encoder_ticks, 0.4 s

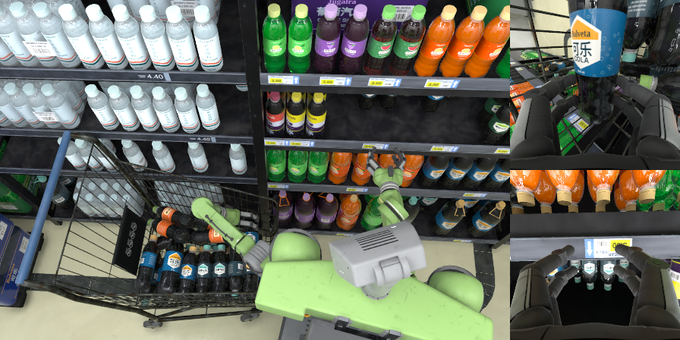R joints -28 -35 71 90 -3 -63 -57, 586 -11 1067, 95 18 -25, -19 98 -1, 59, tips 19 -37 146, 18 38 147, -18 38 147, -18 -37 146. L joints 62 -1 43 47 105 -165 -56, 329 432 730, 16 -63 -76, -17 74 -65, 54, tips 19 37 146, 18 -34 146, -18 -33 146, -18 37 146. Torso joints 643. Base. Camera -257 151 2432, 44 17 -88, 27 -96 -5
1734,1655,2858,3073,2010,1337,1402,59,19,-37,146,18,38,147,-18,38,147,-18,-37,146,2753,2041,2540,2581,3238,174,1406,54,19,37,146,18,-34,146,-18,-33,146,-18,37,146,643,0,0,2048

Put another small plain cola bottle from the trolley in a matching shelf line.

1728,1651,2856,3077,2008,1340,1402,61,19,-40,146,18,39,147,-18,40,147,-18,-40,146,2750,2043,2548,2574,3232,168,1409,39,18,0,133,18,15,122,-18,16,122,-18,-13,124,643,0,0,2048
